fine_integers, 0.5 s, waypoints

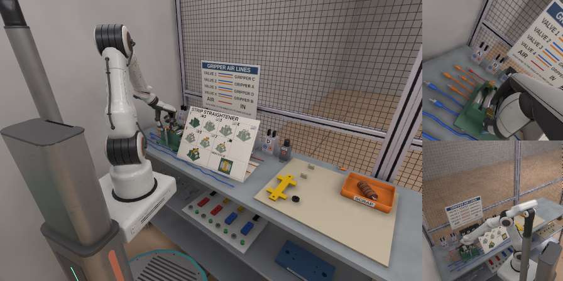R 569 219 116, -1 0 -100, 95 -30 -1, 22, tips 21 37 177, 21 99 178, 9 61 102, -14 58 88, -31 56 79. Base. Camera -408 -561 640, 80 39 -45, 43 -90 -2
56943,21929,11593,-25287,-18619,105,2208,2134,3675,17661,2134,9885,17769,920,6142,10207,-1398,5754,8834,-3059,5569,7943,0,0,0

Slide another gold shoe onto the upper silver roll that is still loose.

57567,21986,13078,-25287,-18619,105,1971,2136,3614,17677,2141,9407,17839,830,6223,10521,-1395,5756,9323,-3013,5547,8433,-14,2,3
